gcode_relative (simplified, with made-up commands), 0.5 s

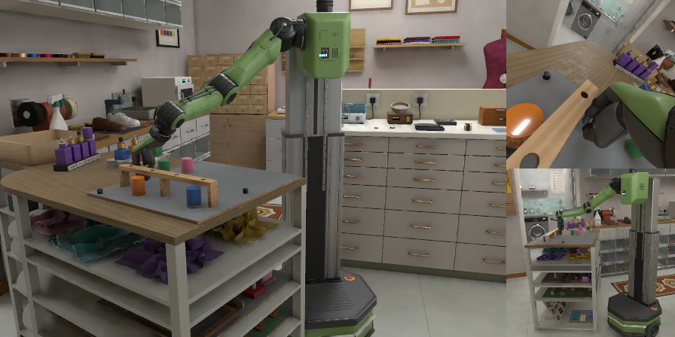R 398 -668 923, -1 0 -100, -55 -83 1, 5, tips 14 37 123, 24 56 125, 6 58 125, -10 37 62. Base. Camera 1753 -463 1260, -97 10 -24, 11 99 -2

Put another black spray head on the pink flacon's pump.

G91 G1 X14.8 Y31.6 Z47.9 A-3.2 B2.2 C7.9 S0.0
